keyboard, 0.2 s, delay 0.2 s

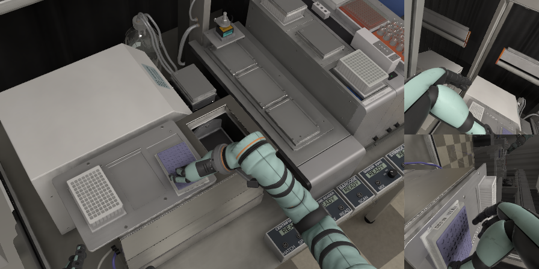R 10 919 521, -30 78 55, -87 0 -49, 47, tips 12 -1 103, 12 81 103, 5 37 62. L -87 584 186, 29 42 86, 96 -10 -28, 81, tips 13 10 103, 18 -89 104, 3 -89 105. Camera 1295, 4 83 56, 100 -5 0

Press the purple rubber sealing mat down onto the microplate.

R> a6 r1 w9 k2 q1 l1 x8 thumb 0 3 -3 index 0 -2 -3
